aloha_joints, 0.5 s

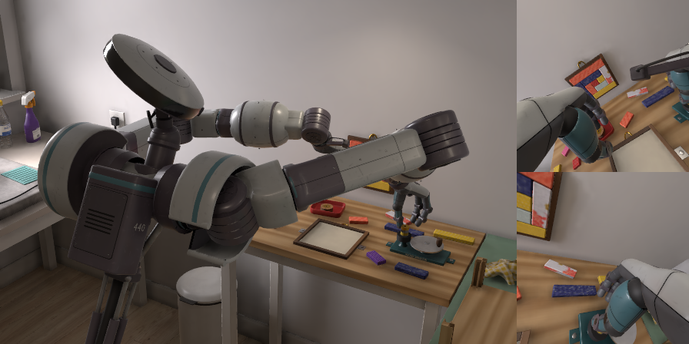R joints -35 131 40 97 61 -55 97, 828 -405 84, 0 0 -100, 81 -59 0, 37, tips 23 27 154, 33 85 155, 9 85 154. L joints 115 13 -84 91 49 -84 75, 799 -163 174, 0 0 -100, -100 4 0, 35, tips 22 -31 154, 33 -86 155, 9 -86 155. Torso joints 404. Base. Camera -929 -846 1015, 80 45 -40, 49 -87 1
[2.000, 0.226, -1.473, 1.581, 0.860, -1.474, 1.315, 0.29, 0.022, -0.031, 0.154, 0.033, -0.086, 0.155, 0.009, -0.086, 0.155, -0.603, 2.295, 0.696, 1.685, 1.073, -0.964, 1.694, 0.31, 0.023, 0.027, 0.154, 0.033, 0.085, 0.155, 0.009, 0.085, 0.154, 0.404, 0.000, 0.000, 0.000]

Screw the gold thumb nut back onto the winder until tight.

[2.000, 0.227, -1.473, 1.583, 0.860, -1.474, 1.315, 0.30, 0.022, -0.031, 0.154, 0.034, -0.086, 0.155, 0.009, -0.086, 0.155, -0.573, 2.225, 0.669, 1.712, 1.044, -0.899, 1.596, 0.25, 0.019, 0.034, 0.152, 0.033, 0.084, 0.155, 0.009, 0.085, 0.154, 0.403, 0.000, 0.000, -0.001]
